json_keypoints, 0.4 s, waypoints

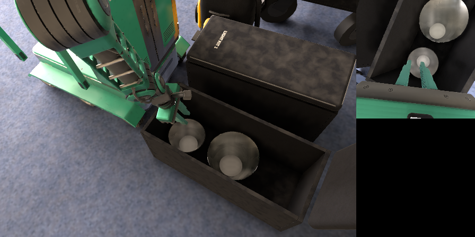R 587 -203 267, 19 24 -95, 24 -95 -19, 28. Camera 878 -589 1146, -31 37 -88, 87 48 -11
{"arm": {"points": [564.0, -231.3, 381.4, 581.3, -179.9, 271.7, 592.7, -225.2, 262.6]}}

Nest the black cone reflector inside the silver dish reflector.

{"arm": {"points": [565.9, -222.3, 282.8, 589.4, -200.4, 164.8, 586.3, -247.8, 164.9]}}
